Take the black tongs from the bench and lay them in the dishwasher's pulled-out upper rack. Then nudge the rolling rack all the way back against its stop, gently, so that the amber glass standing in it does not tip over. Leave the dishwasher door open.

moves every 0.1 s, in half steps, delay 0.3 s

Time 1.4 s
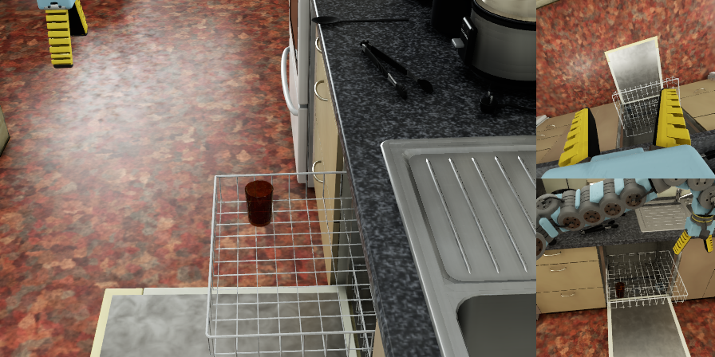C537 R415626507500600500498500600092e424570562

hold
B500497504
B500488516
B500477532
B500466546
B498458557
B496452566
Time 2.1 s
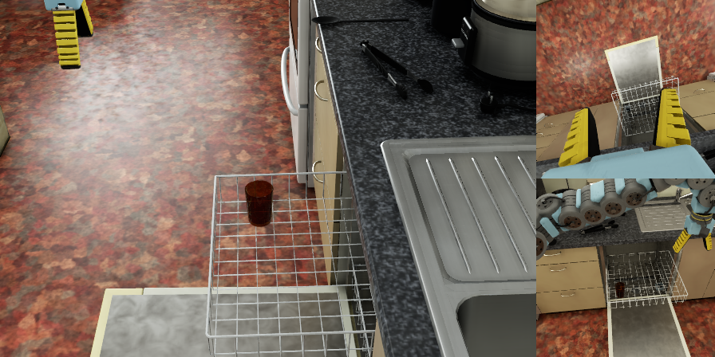C537 R423627505500600500493500600092e429570561

B494450570
B491450569
B488454565
B488460557
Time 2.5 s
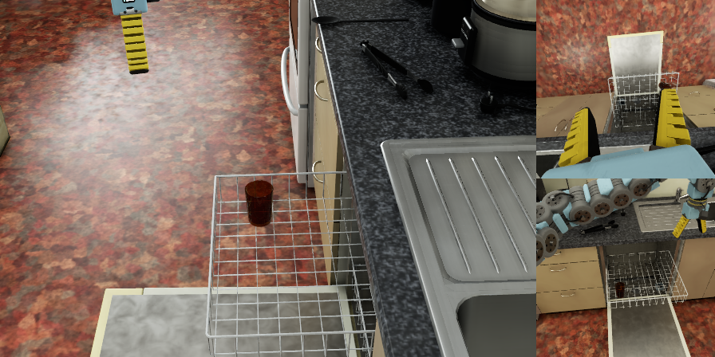C537 R452626500500600500474500597092e447570556

B490469546
B492479531
B495490516
hold
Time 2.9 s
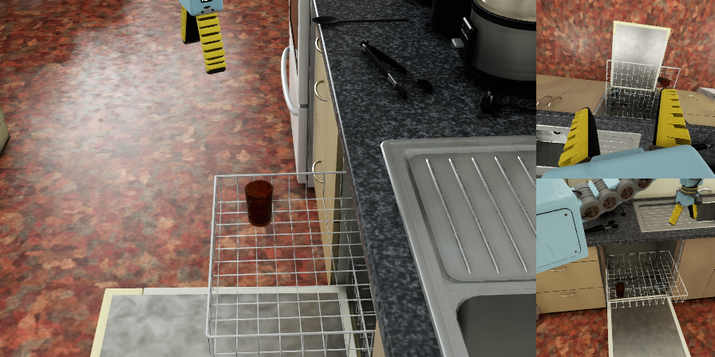C537 R473626499500600500459500591092e458570554

hold
hold
hold
hold
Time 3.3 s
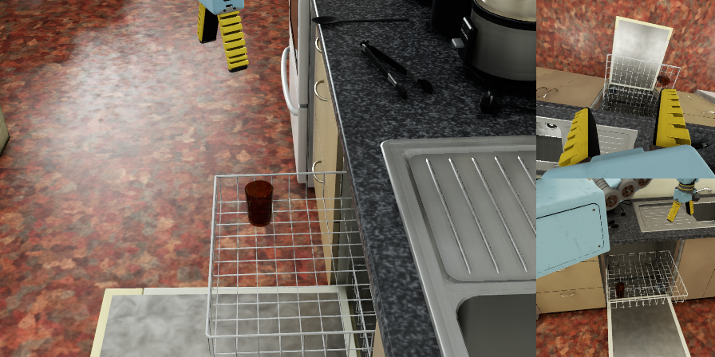C537 R478626500500600500455500589092e463570554

R500502500
R500510500e500510500
R500522500e500524500
R500536500e500538500
R500548500e500548500
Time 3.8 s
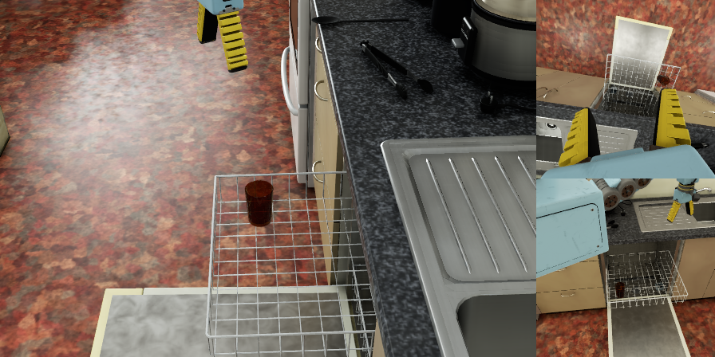C537 R478627500500600500455500589092e462570554

R500556500e500552500
R500550500e498544502
R500544500e500542500
R500538502e500540502
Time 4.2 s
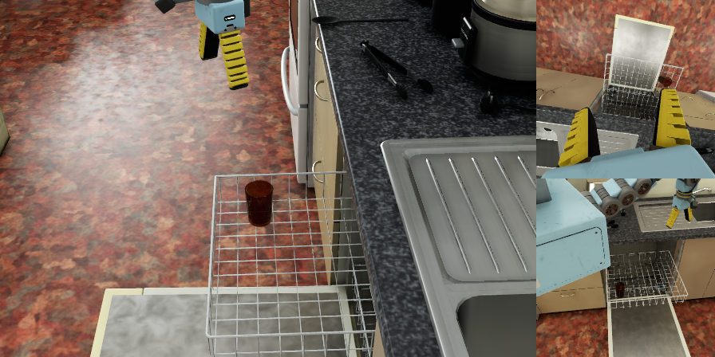C537 R478636500500600500455500589092e462577554

R500538500e500540502
R500542500e500544500
R500540500e500544500
R500528500e500532500
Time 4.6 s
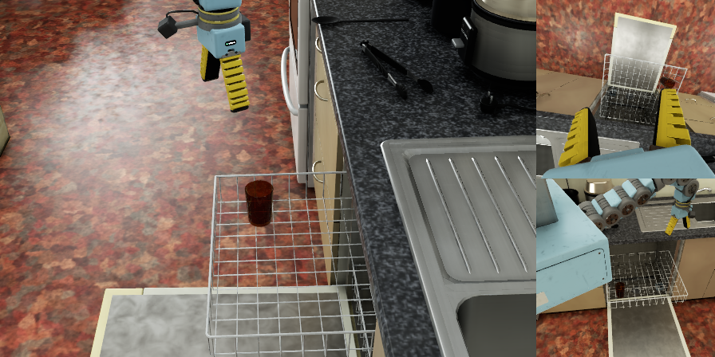C537 R478646500500600500455500589092e462587554

R500512500e500514500
Re500506500
hold
hold
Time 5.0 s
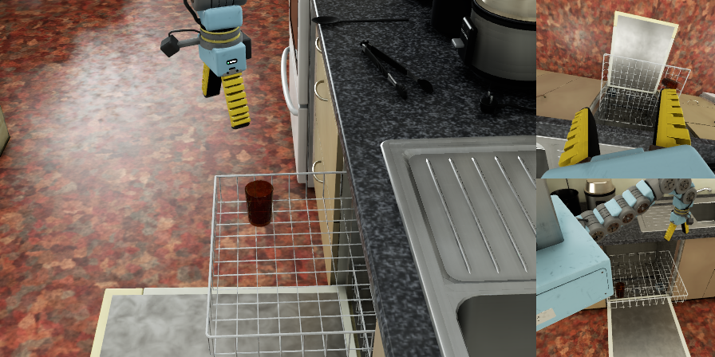C537 R478653500500600500455500589092e462596554

hold
R518500509500494498469
R541502521499488496500
R564502534497482494500
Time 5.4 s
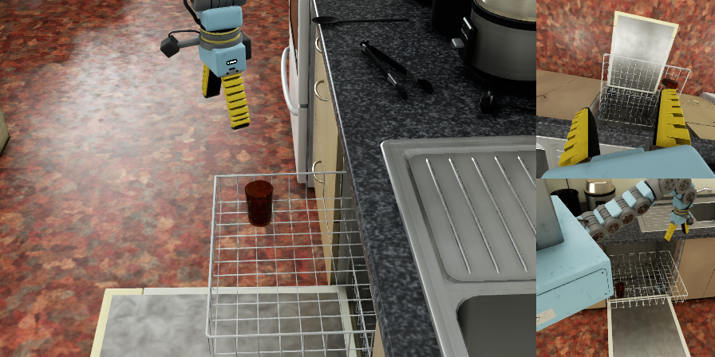C537 R478653500500600500455500589092e462596554

R578500544497476494500
R586502553497472493500
R588502556495470493500
R585504559495470493500
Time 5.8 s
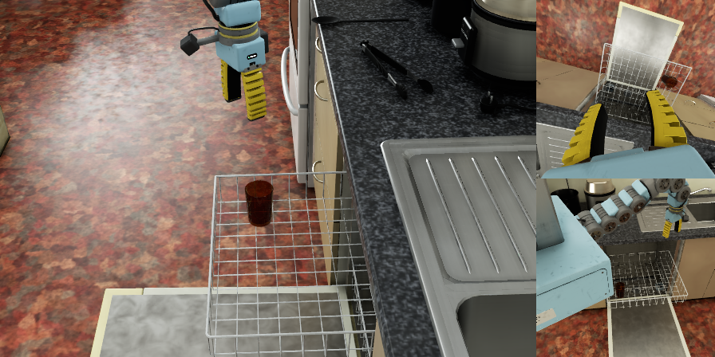C537 R491653507504600499444503583062e468596560

R587506560497470493500
R584508563497470494500
R580508566495470495500
R577508569495472495500e531500553
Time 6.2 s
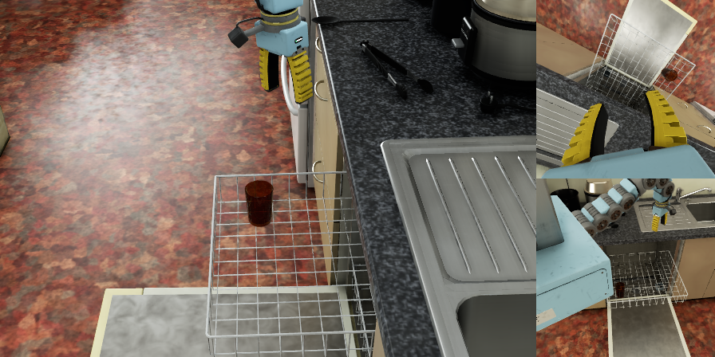C537 R510654520509600497427509568062e476597571

R575510571495472495500
R573510571497470494500
R570512576497468496500
R568514576495470497500
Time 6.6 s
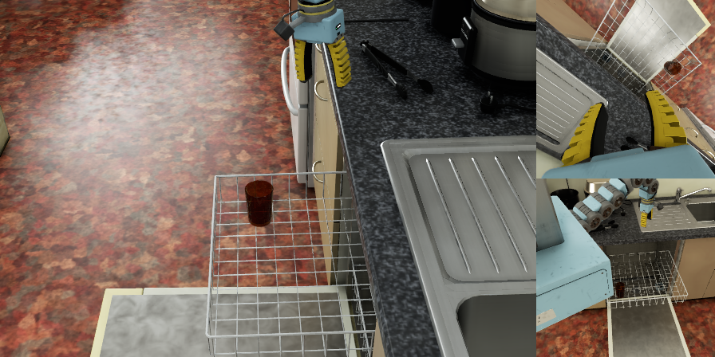C537 R527656535513599496414513549062e484598582

R567516581495470497500
R563518581497470496500
R560518580497470496500
R557520583496468499500
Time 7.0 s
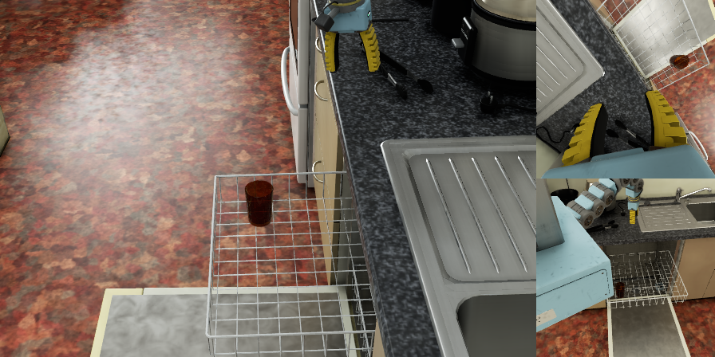C537 R541659550515599497406516530062e489599590

R553522585496468499500
R550524588498470498500
R548524590498470498500
R544526589498468500500
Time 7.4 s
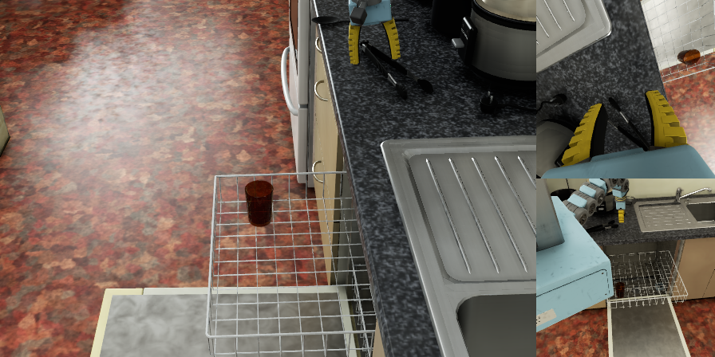C537 R555664570517599498402517504062e496600603

R542526590498468500500
R537528586498470500500
R530526582498472500500
R520520559500480502500e514526530
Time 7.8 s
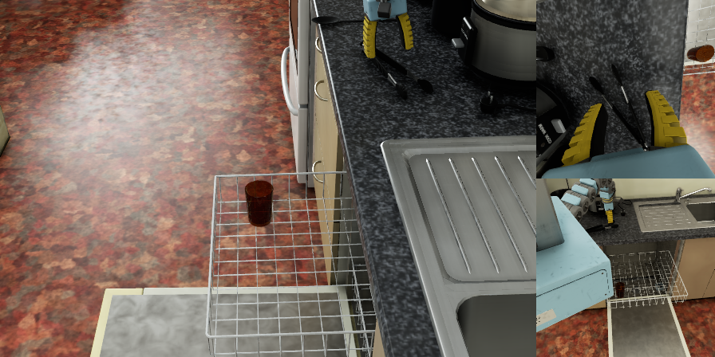C537 R564669588516599500403516483062e500601610

R512514538500488502500e510542522
R505508515500494500500e504528509
R503502506e499510504
hold
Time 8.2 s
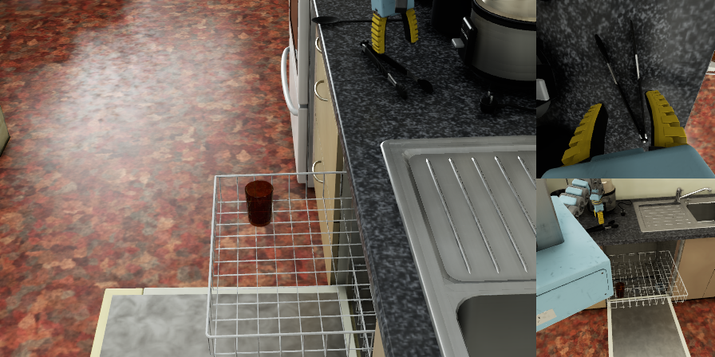C537 R570674603515599502407514466062e505604619

hold
R491522504500500502500
R485542507501500504500
R487554507e499562506
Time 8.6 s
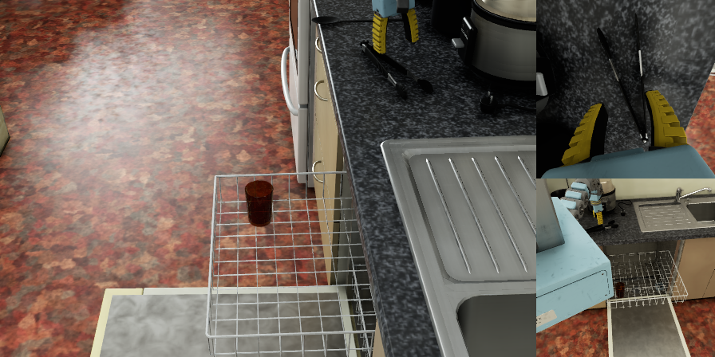C537 R570674605515599502408515464062e506608620

R498552502500500502460e500560500
R502544502500500500460e504534497
R504526501500500500460
R504512501500502500460
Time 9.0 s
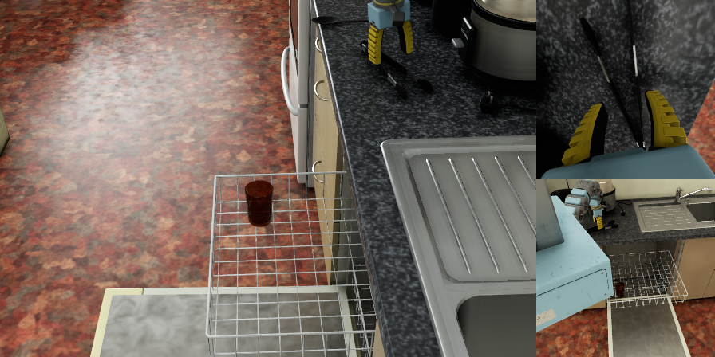C537 R568685606513599502408513464061e505618621

R500506498500502500490
R500500498500500498493
R500500500500500498491
R500500500500500500490
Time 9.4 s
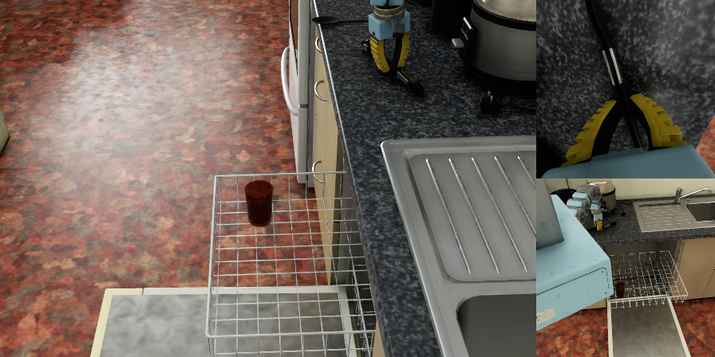C537 R569689606513599502407512465019e506620621

R502496500500500500495
R502490500
R498482498
R496470499
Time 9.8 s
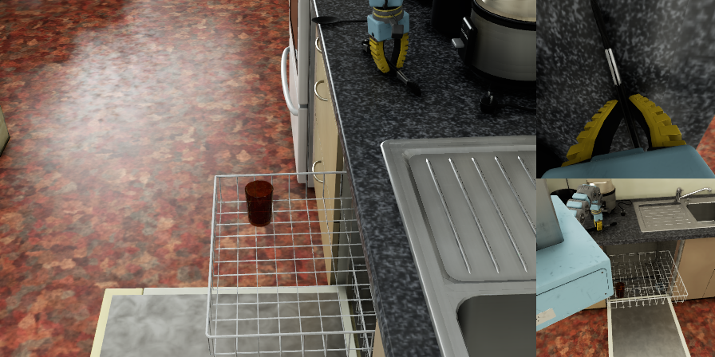C537 R569689606513599502407513464010e506620621

R496460501
R494458501
R496462499
R498478498
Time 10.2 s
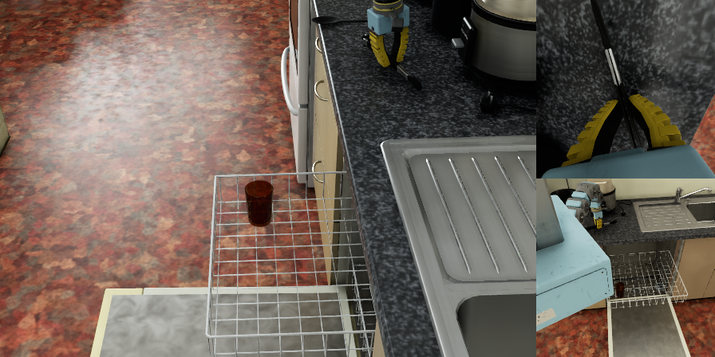C537 R568683606513599502407513465009e505618622

hold
hold
R498500500
hold
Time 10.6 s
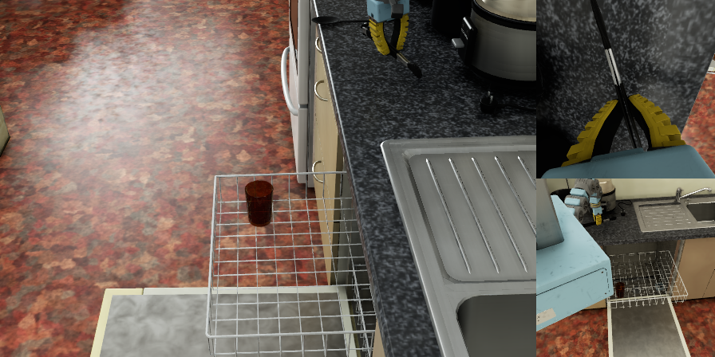C537 R567677606513599502407513464009e504615622

hold
R502498500
Re503514493
Re498524490
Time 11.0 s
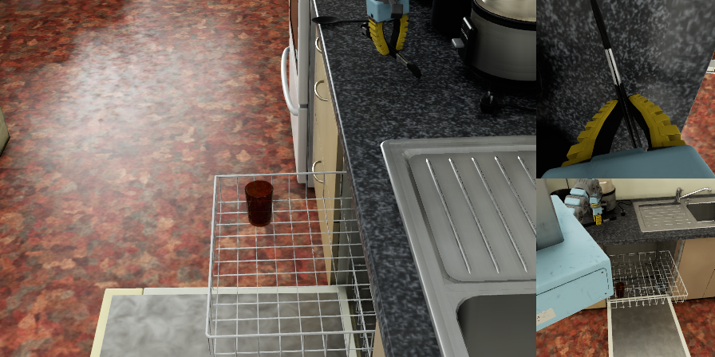C537 R567677606513599502407513464009e504615622

Re498522490
Re500518490
R499500496
R491500485
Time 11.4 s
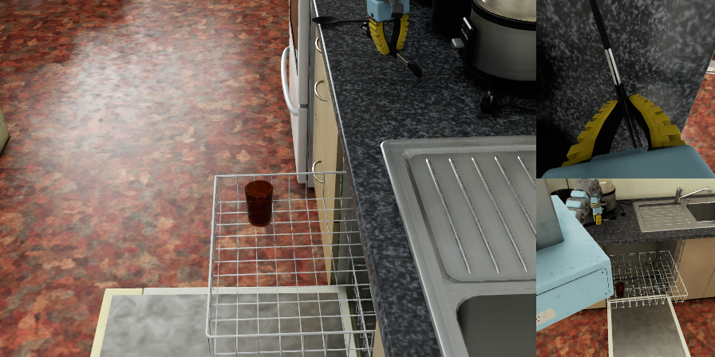C537 R567677606513599502407513464009e505618621

R481498467500504500500e486492491
R466496439500506502500e481466487
R457492425500508502500e475460478
R448496412498510502500
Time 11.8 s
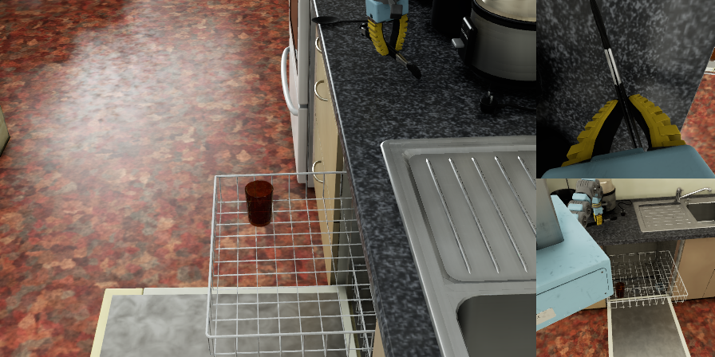C537 R565678602513599502407513466009e503620619

R445496409498512502500
R447496406499512504500
R447496408501512504500
R447498408501512504500
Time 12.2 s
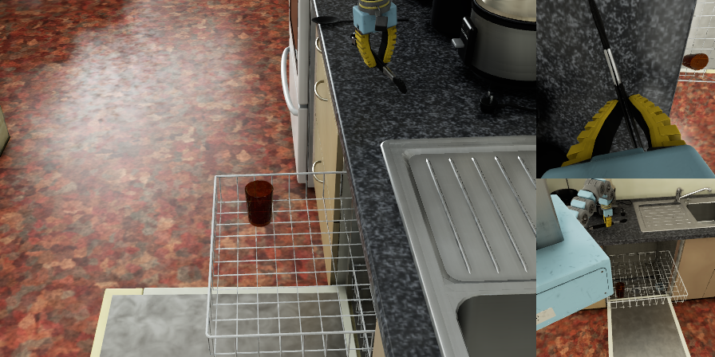C537 R556677586512599502405512471009e499616613

R447502406499514504500
R449504408499514504500
R447508408500516502500e477494445
R446516409500516502500
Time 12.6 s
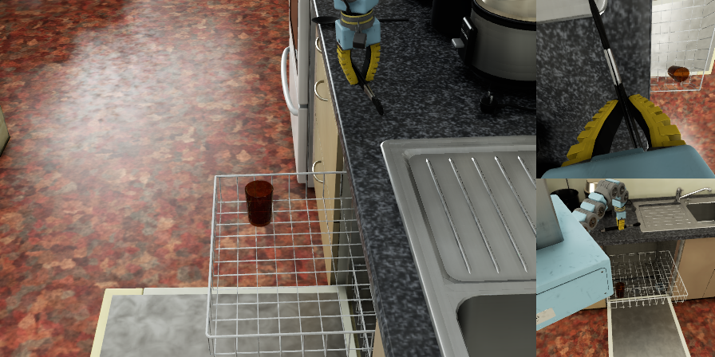C537 R543676563510600501402509482009e492617598

R446522413499516504500
R445532415499516504500
R445542419499518504500
R447552427498518502500
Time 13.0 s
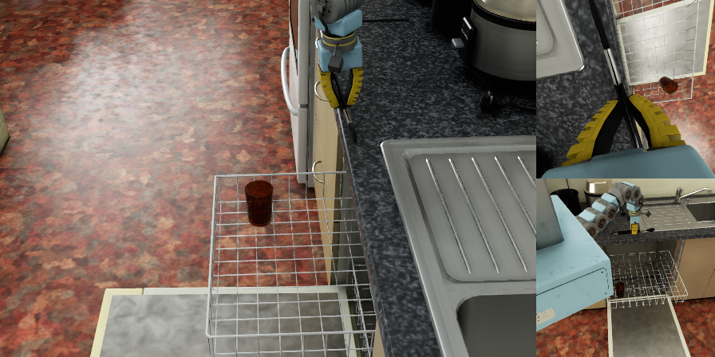C537 R533679546508600500401508492009e488617588

R450560434498516502500
R453574446498516502500
R457584455498516502500
R461590467498514502500
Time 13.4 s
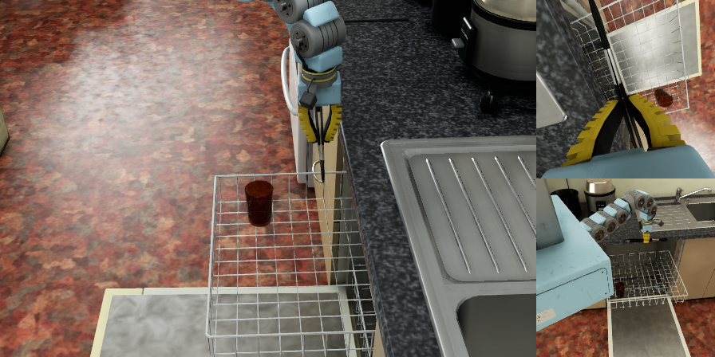C537 R521689529505600499400505505009e483621576

R465596476498512502500
R473600485498510500500
R476600492498508500500
R479602498498506500500
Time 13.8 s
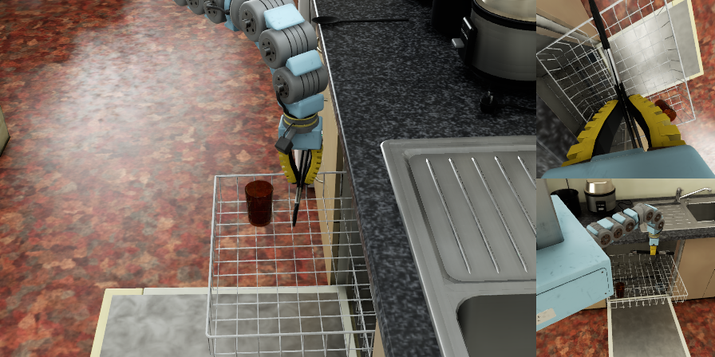C537 R511708520501600499401502517009e479630567

R480604502498506500500
R487604505498506500500
R489604506498506500500
R490606510
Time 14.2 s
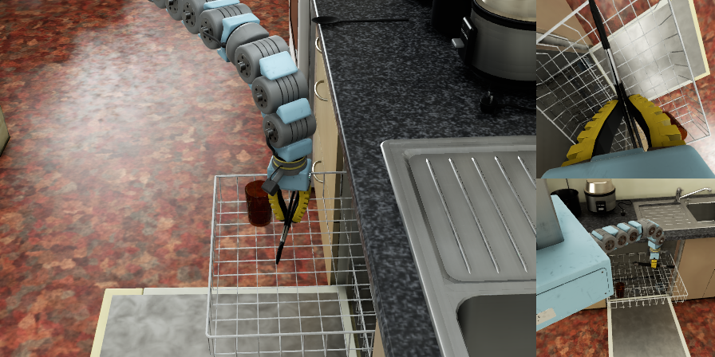C537 R505734518500600498403500523009e476646562

R492604512498502498500
R496590509
R499576506
R499566506500502498500
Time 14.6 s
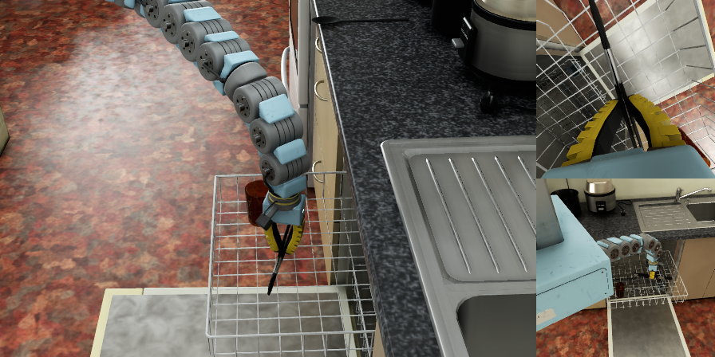C537 R503754519498600498403499526009e475659561

R503552504
R505538505
R503526504
R501518504502500500540
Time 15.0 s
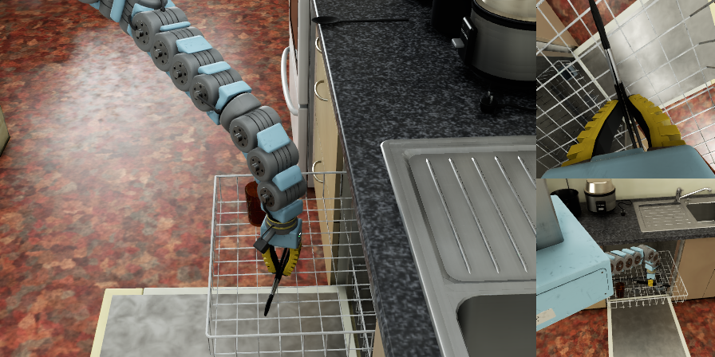C537 R502770521498600497404499527009e470675559

R502508500502500498540e490506490
R504500499500500498540e493502493
R502498500500500500540
R500500502500500500540
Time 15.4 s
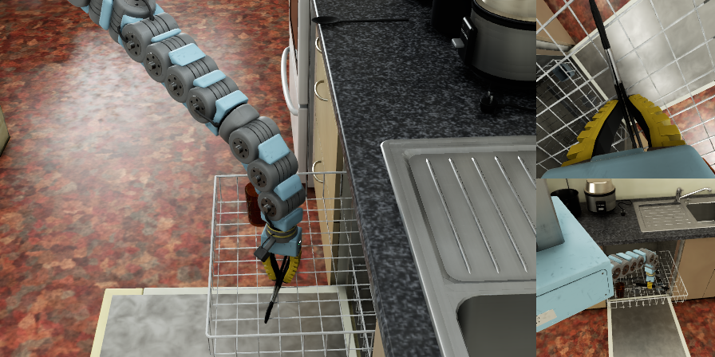C537 R502776521499600498404500527009e467680556

R502500500500500500539
hold
hold
hold
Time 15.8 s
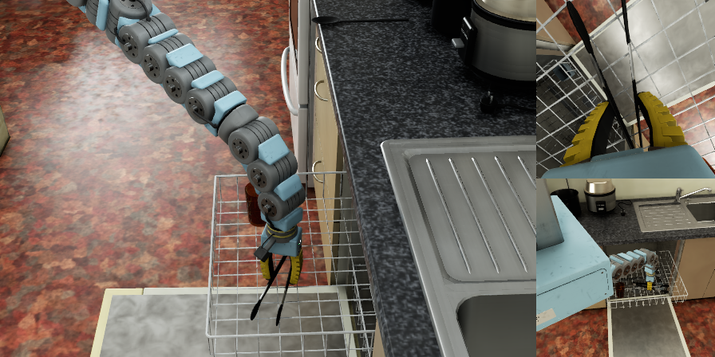C537 R502775521499600497404500527048e467679555

hold
R500500500
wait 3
R500492500e493520516
R500480500e485534529
R494476503500500500500e481528526
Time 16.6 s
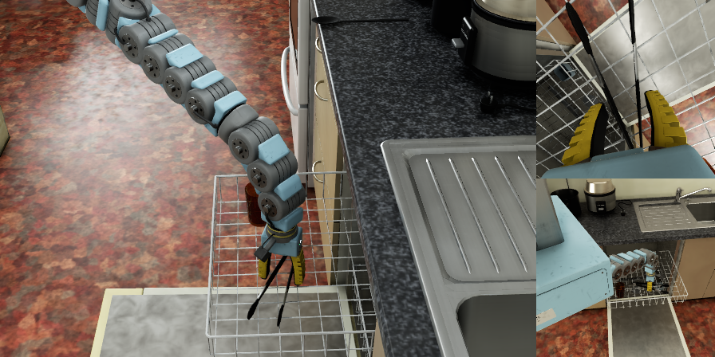C537 R502775521499600497404500527061e467679555

R494472501500500498460e475522519
R490468502499500496460e465524517
R487468507497498494460e458526516
R483470507497498496460e461520510
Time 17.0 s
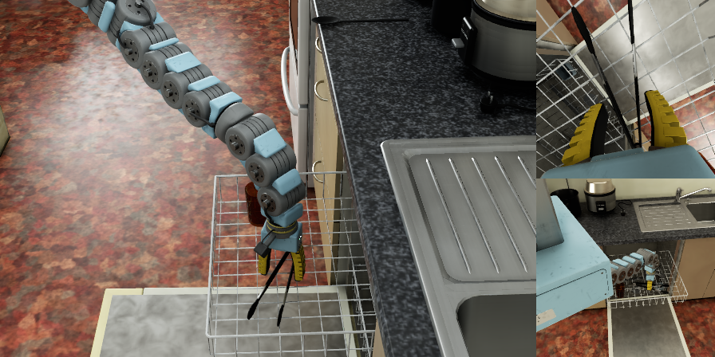C537 R502772521500600497404500527061e464685560

R483470505499500496500e458512506
R479466508498500490500
R468468514496500489500e421522503
R458472516496498489500e414518500
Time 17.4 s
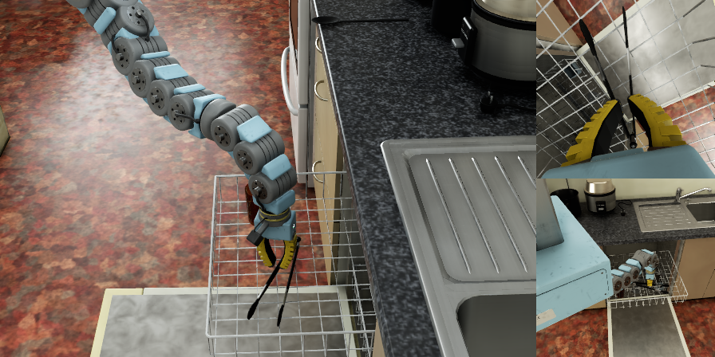C537 R499764523504600495404505527000e453691563

R462470516493498487500e410512497
R454472517493500485500e398512500
R439476524492498481500e378510499
R432480530492498479500e366504502
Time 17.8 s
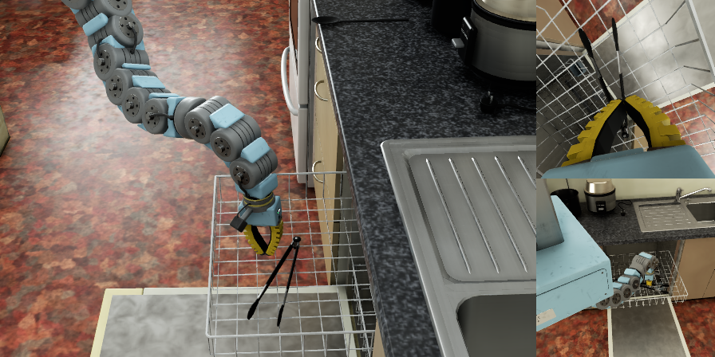C537 R493758525511599492404513526000e440695564

R429484532491498477500e360508515
R423488533491498473500
R417498537490496471500
R416512537488496472500
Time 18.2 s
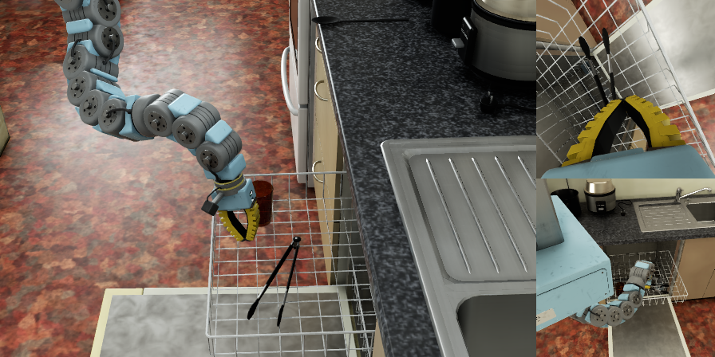C537 R480751531527595483407530523000e407697566

R426528537488498470500
R439556532488498468500
R458572525486498470500
R480566512490498480500
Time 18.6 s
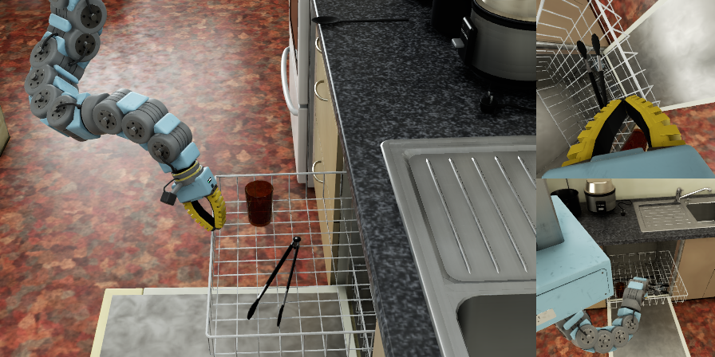C537 R464751538543587477414547517000e384700574

R494550503493500487500
R502524498
R498510498
hold
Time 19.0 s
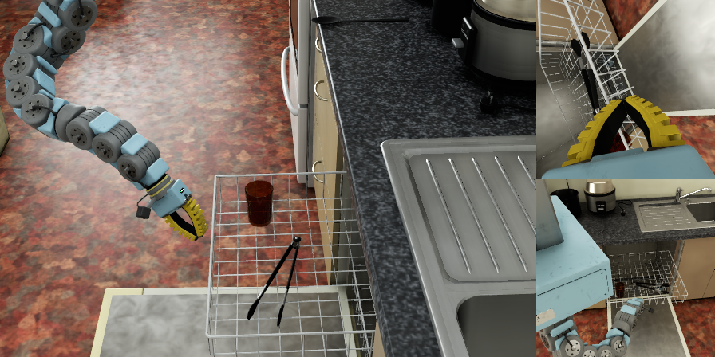C537 R455765544560574471425565511000e366709588

hold
R506500501
R515500501
R520500500
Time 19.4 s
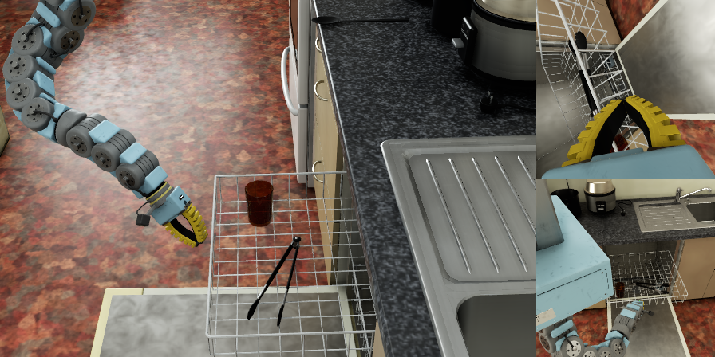C537 R455767543561573470426566511000e365709588

R522500500
R529500501e525514503
R541498500e534518506
R553498502500500498500
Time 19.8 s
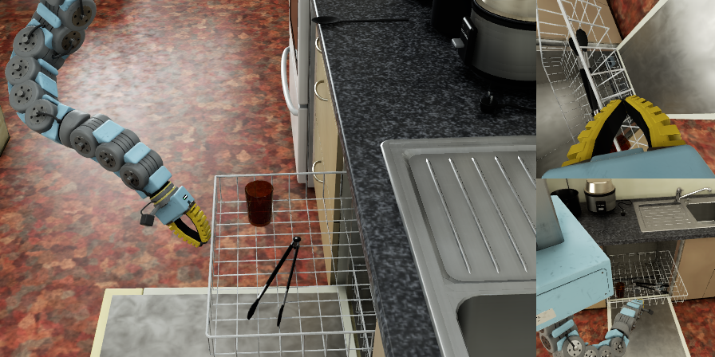C537 R458767543561573470426566511000e368710588

R564498502
R570498503498498498500
R574496502497498496500
R574498502
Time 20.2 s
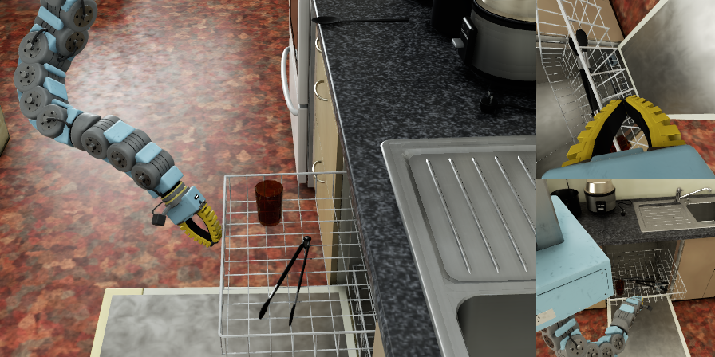C537 R465767544561573469426566511000e375714589

R574498502
R574496502499500496500e567514507
R574496502497500496500
R572496502
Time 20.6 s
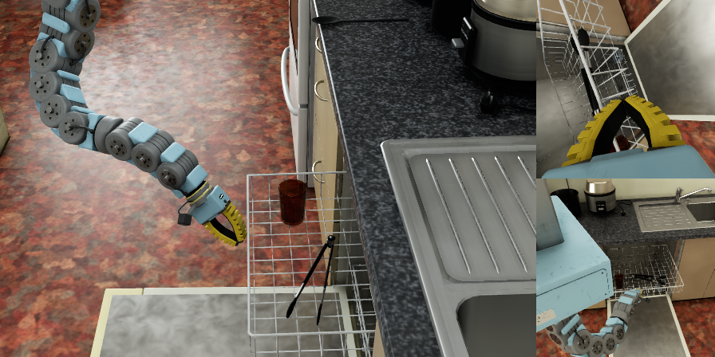C537 R480768544562572469427567510000e388717588

R574498502500500498500
R574498502499500496500
R572498502
R571496500498500498500
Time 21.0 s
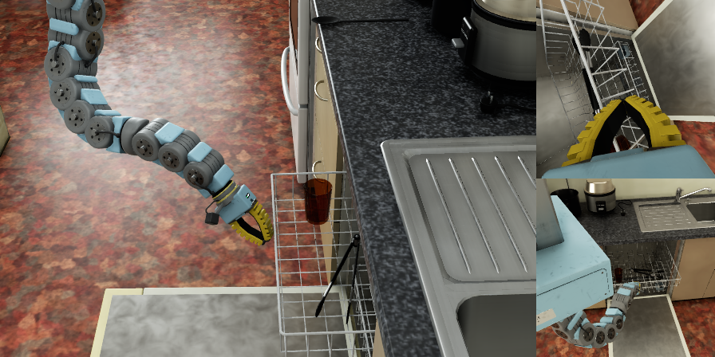C537 R498767544563571468428568509000e407719588

R571496500498500498500
R571498500499500496500
R571498500
R569498501500500498500
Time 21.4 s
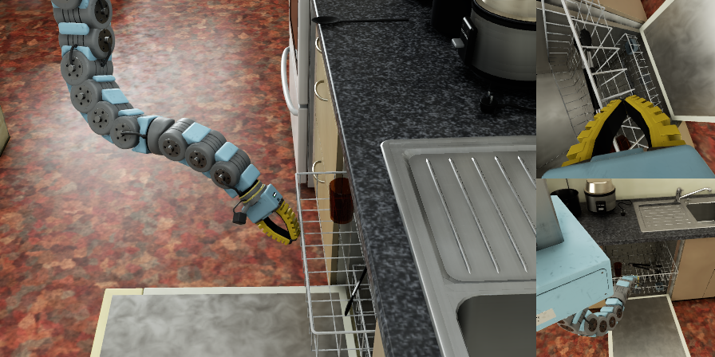C537 R511767545564570467429570508000e418719589

R569498501498500498500
R569496501498500498500
R569498501
R567498501500502498500
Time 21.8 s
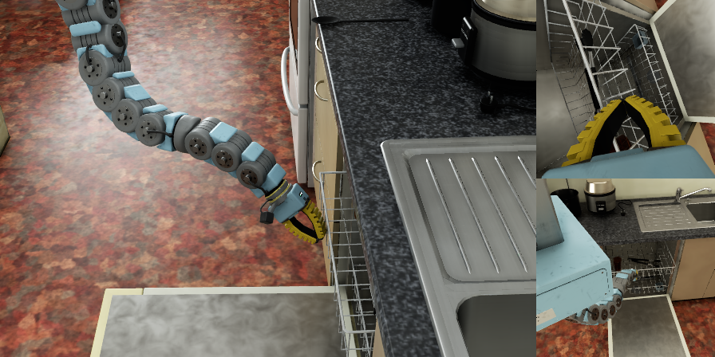C537 R527767545565568467430571508000e433717589

R564496502
R551498500500500498500
R541496500
R528498499
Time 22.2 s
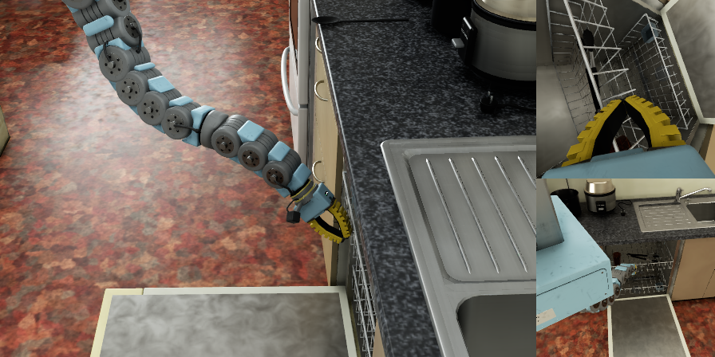C537 R542767545566567466431572507000e448712590

R520498498
R518498499
R522498500
R528498499
